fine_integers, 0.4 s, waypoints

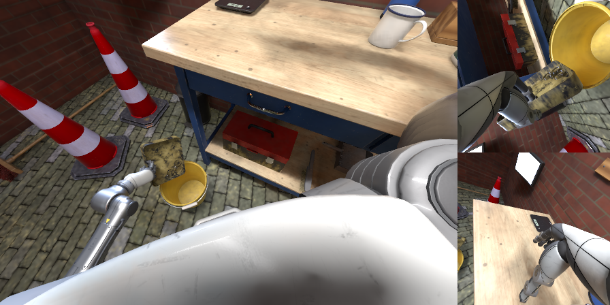R 481 -291 1087, 0 0 -100, 100 0 0, 104, tips 9 -10 133, 25 112 135, 7 113 135, -11 113 131. L 541 256 459, 86 10 -50, -4 99 12, 0, tips 16 -38 134, 25 -53 134, 7 -54 135, -11 -57 132. Camera 117 -21 1139, 48 -16 -86, -31 -95 0
48093,-29133,108667,-22208,-22201,23,10370,877,-994,13308,2491,11222,13493,654,11267,13535,-1140,11306,13135,54135,25600,45903,245,20919,1482,0,1648,-3764,13350,2450,-5252,13422,704,-5364,13517,-1133,-5693,13233

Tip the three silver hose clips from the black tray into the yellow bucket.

48092,-29131,108655,-22216,-22210,11,10370,877,-993,13308,2491,11221,13493,655,11266,13535,-1140,11305,13136,52400,23797,44756,334,17762,2733,0,1149,-5468,12749,2351,-4861,13223,592,-4559,13027,-1138,-5135,12990
